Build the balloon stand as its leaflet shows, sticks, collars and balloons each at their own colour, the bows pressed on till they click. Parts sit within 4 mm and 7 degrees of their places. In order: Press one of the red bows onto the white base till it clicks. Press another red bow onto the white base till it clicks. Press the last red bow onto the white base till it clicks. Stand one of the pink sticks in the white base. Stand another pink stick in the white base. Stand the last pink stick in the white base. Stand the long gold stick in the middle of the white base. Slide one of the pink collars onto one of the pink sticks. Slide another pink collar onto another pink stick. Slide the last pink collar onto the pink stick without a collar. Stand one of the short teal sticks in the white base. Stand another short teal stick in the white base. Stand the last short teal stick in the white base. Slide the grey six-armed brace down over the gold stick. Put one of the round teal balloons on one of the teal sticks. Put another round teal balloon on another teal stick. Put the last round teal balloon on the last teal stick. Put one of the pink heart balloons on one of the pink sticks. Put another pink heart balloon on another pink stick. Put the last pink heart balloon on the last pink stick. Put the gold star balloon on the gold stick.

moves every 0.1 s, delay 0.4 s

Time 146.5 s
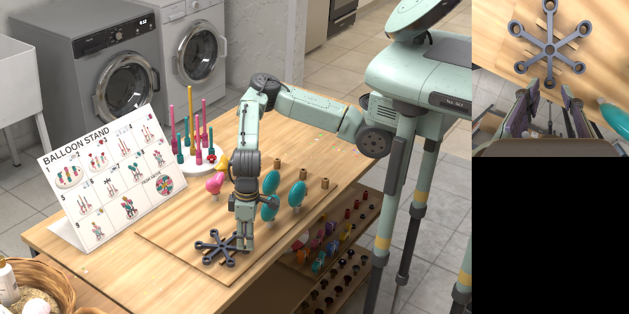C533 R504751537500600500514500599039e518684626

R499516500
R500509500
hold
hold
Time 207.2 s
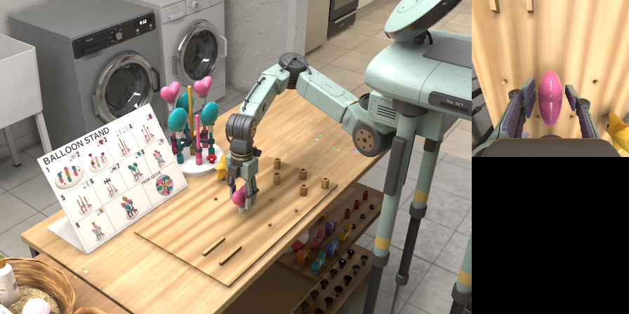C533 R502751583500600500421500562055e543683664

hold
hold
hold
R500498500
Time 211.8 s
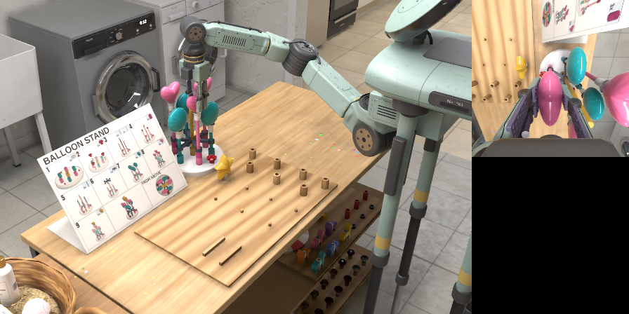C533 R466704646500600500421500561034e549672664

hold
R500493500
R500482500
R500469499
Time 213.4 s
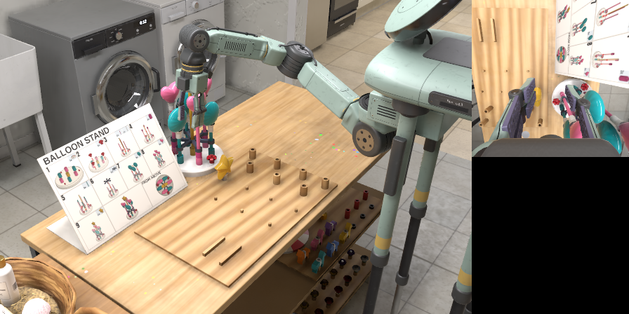C533 R466706617488598486421499561055e549676666

R527535515
R516532510498500501500
R508527505
R502518502
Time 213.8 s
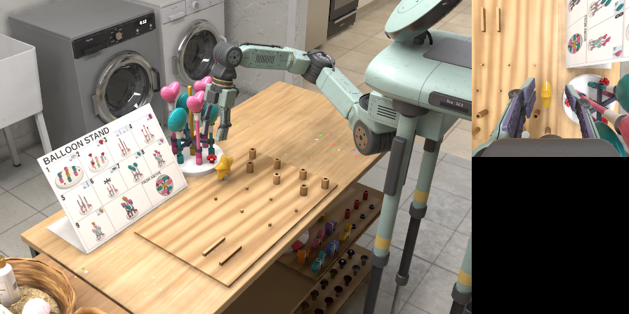C533 R483721625479594475421499562055e571691683

R501509500
hold
hold
hold
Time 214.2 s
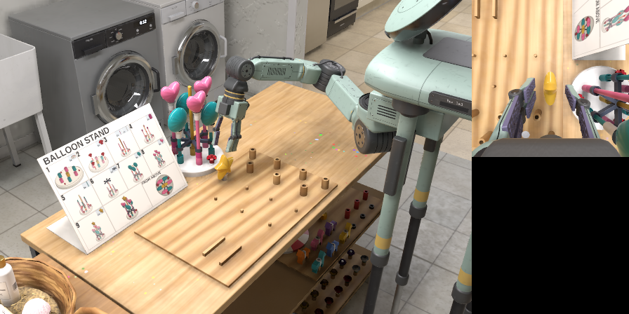C533 R488732628478594473421500562055e577699686

R500518501500500499500
R500535501e502515501
R500541501e505518502
R500534501e503514502
R500525500e502512500
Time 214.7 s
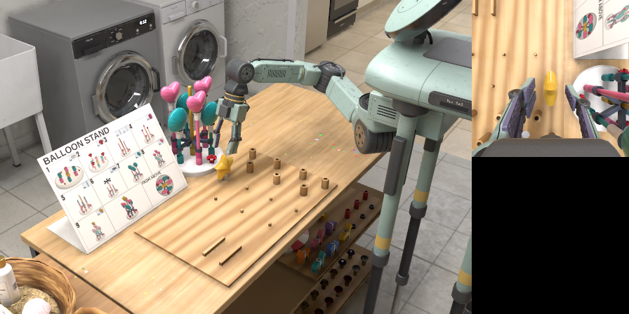C533 R488733628478594473421500562055e577701686

R500518500e501509500
R500509500e501505500
Re501502500
hold
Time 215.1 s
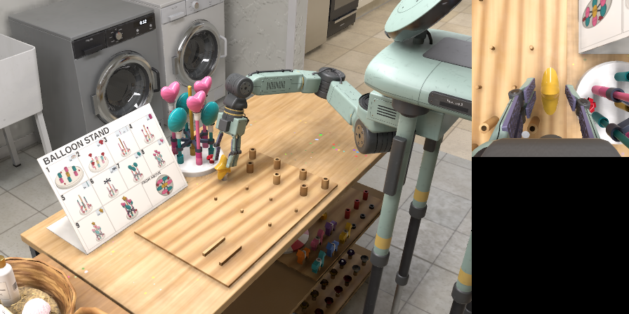C533 R488748628480594473421501562055e579707687

hold
R500500500500501500460
R500500500500500500460
R500500500500500500460
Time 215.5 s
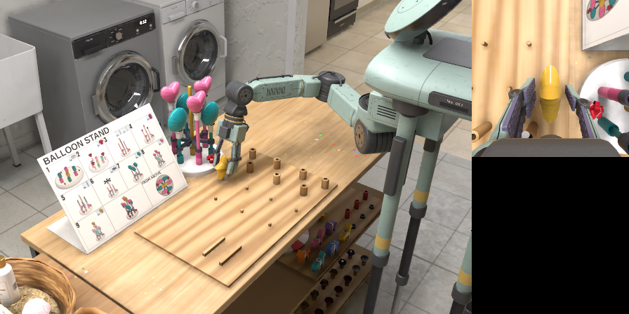C533 R488751628479594473421500562055e579708687

R500500500500500500460
R500500500500500500461
hold
hold
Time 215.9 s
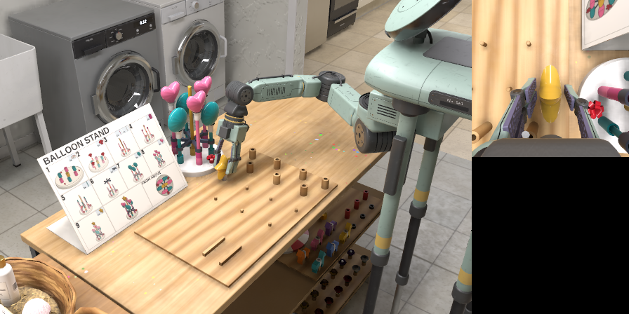C533 R488751628479594473421500562044e579709687

hold
R500498500
R500489500
R500479501
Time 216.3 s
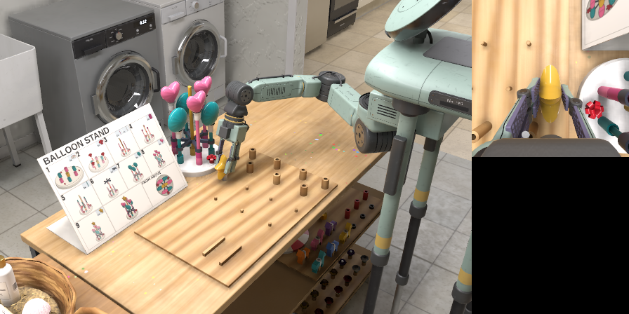C533 R488751628479594473421500562036e579709687

R501468505
R503461510
R507456521e509476501
R510455530
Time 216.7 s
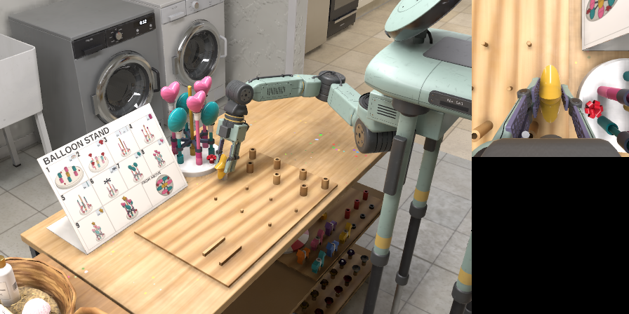C533 R488749628479594473421500562036e579707687

R513455537
R513457541
R512459543e514482500
R509457543e508478498
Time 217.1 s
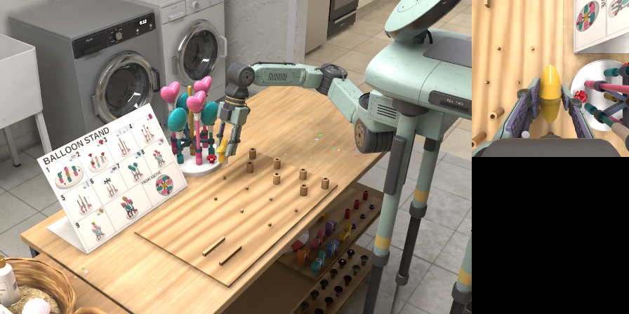C533 R490732635479594473421500562036e583698687

R501453540e497474495
R490452533e485473492
R477452523501500500500e471469487
R467453514e460468482
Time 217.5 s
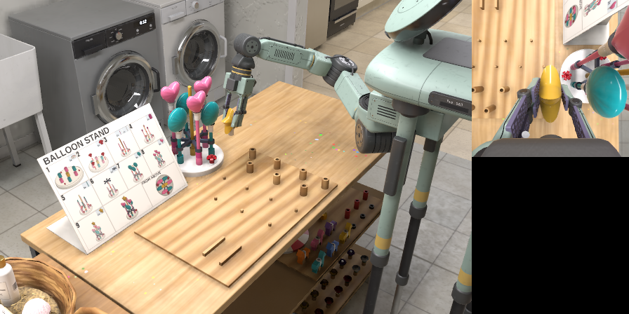C533 R495714652479594473421501562036e589691687

R458455505e452467475
R454460498e449469469
R455468494501500501500e451474466
R458474494e454478464
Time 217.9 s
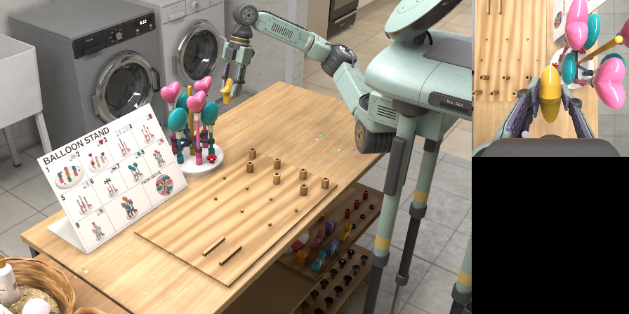C533 R489694664479594472421501562036e578679682

R462484495e459484466
R466495495
R476507496
R487514499
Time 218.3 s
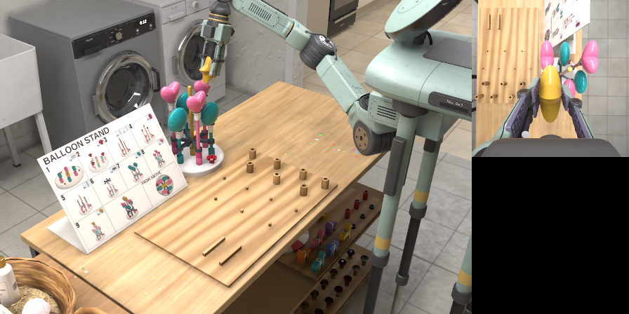C533 R472678663480594472421501561036e558668668

R494512501
hold
hold
hold
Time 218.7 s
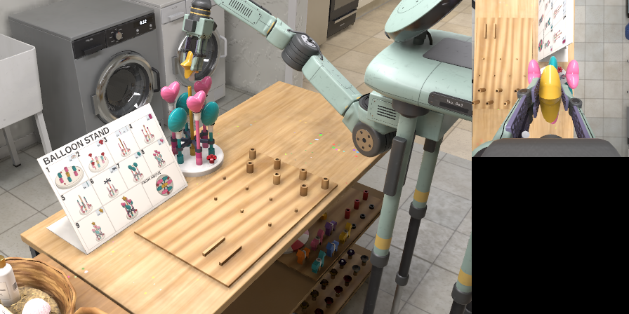C533 R461677661479594473421500561036e548667661

R501504501
R501508502
R501510502
R500510501
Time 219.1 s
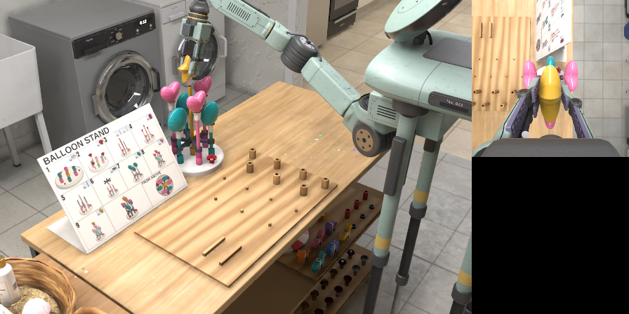C533 R460679662479594473421500561036e548668661

R499510500
R499509500
R500506500
R500504500
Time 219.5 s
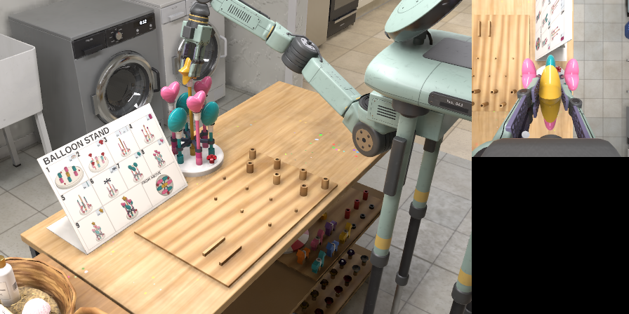C533 R460682662479594473421500561036e550670664

R500502500
hold
hold
R500501500500500500516
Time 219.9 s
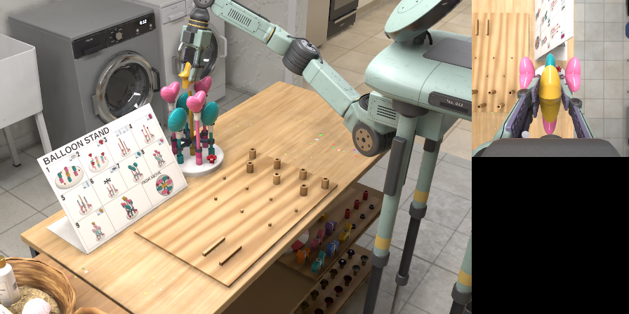C533 R460685662479594473421500561036e550672665

hold
hold
hold
hold
hold
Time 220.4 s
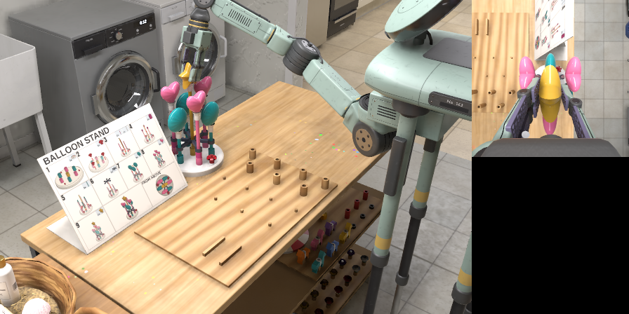C533 R460685662479594473421500561037e550672665

R503499505
R510498513
R517491521e512494506
R520481525e510486500
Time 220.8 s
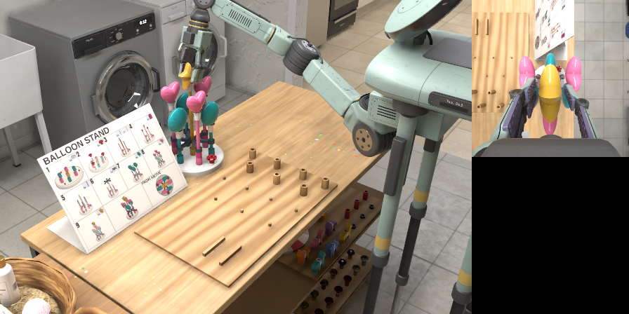C533 R460685662479594473421500561052e550672665

R524476527e511485499
R532481530e518490507
R538493534e528499517
R541505535e535507523
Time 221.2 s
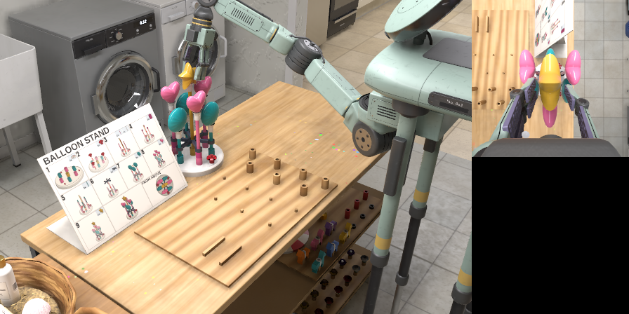C533 R464683668479594473421500561052e554670667

R538513532e534511522
R532513527e529511517
R526511522e524509512
R519508516
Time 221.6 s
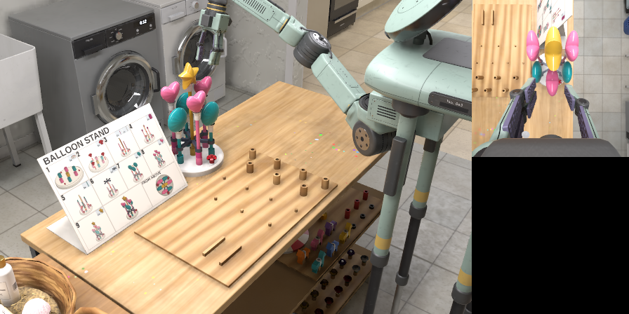C533 R478677681478594473421500561052e565669673

R513506511
R506503506
hold
hold
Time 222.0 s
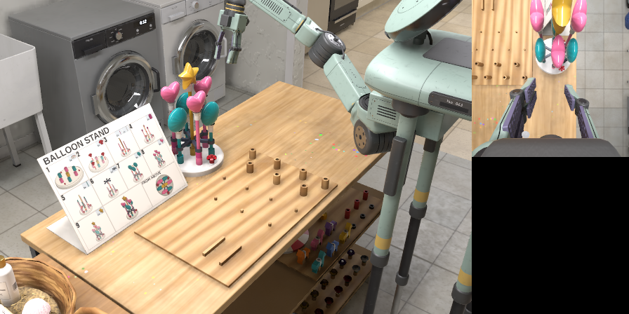C533 R491682692478594473421499562052e575672679

hold
hold
hold
hold
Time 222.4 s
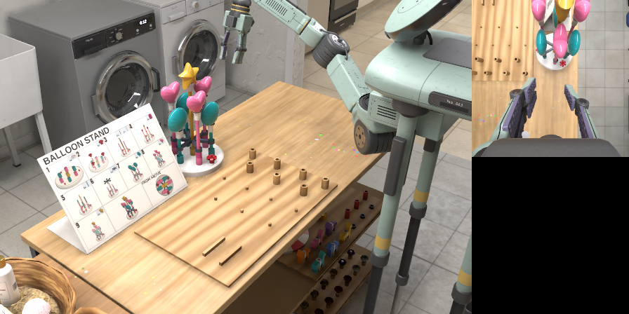C533 R493683694479594473421500561052e576673679

hold
hold
hold
hold
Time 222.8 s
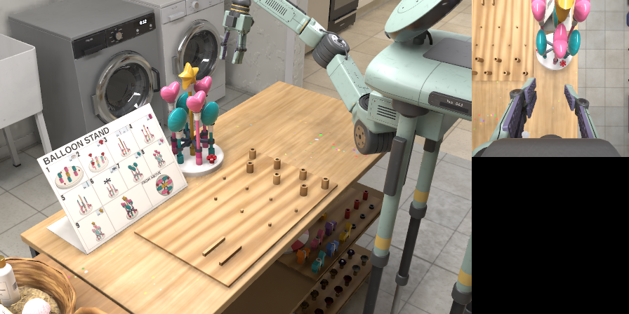C533 R493683694479594473421500561052e576673679

hold
hold
hold
hold
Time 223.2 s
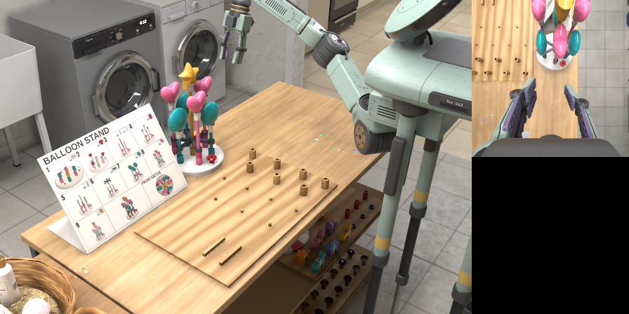C533 R493683694479594473421500561052e576673679

done
